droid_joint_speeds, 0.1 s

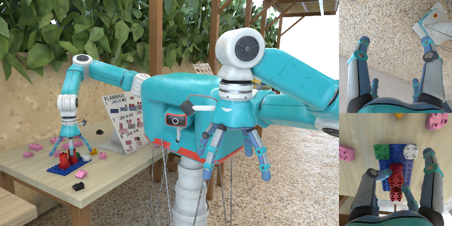R joints 100 81 -109 121 94 -63 -13, 396 -335 58, 0 -2 -100, 37 93 -2, 25, tips 0 -18 122, 76 0 122, 0 20 122, -82 0 120. L joints 65 87 -29 103 -76 115 -53, 402 432 274, 0 0 -100, 0 -100 0, 126, tips 0 73 123, 73 0 123, 0 -73 123, -73 0 123. Torso joints 321. Base. Camera 811 675 482, -68 -69 -24, -71 70 1

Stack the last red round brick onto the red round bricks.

[0.00, 0.01, 0.00, 0.02, -0.01, 0.00, 0.01, 0.91, 0.000, -0.120, 0.060, 0.000, 0.000, 0.000, 0.000, 0.180, 0.090, 0.017, 0.000, 0.018, -0.01, 0.02, 0.01, 0.01, 0.01, -0.01, 0.00, 0.00, 0.000, 0.000, 0.000, 0.000, 0.000, 0.000, 0.000, 0.000, 0.000, 0.000, 0.000, 0.000, 0.001, 0.000, 0.000, 0.00]
